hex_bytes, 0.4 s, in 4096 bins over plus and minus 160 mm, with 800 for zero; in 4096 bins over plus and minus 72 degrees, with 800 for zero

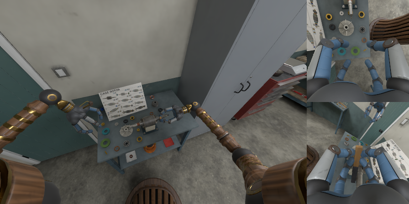R 62 675 471, -95 22 -24, -20 20 96, 23, tips 0 -23 176, 19 5 175, 0 20 175, -22 -6 176. L -398 611 376, 42 91 1, 80 -37 -47, 79, tips 0 49 179, 50 0 179, 0 -50 179, -49 0 179. Base. Head 0 46. Camera 896, 0 72 69, 100 0 0

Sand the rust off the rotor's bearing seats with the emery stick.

80674A8017E580C78EF4D7F38027FE80080080080D7FF7FF8008008008057F880380080080097C800800800800800800800800800800800800800800800800800
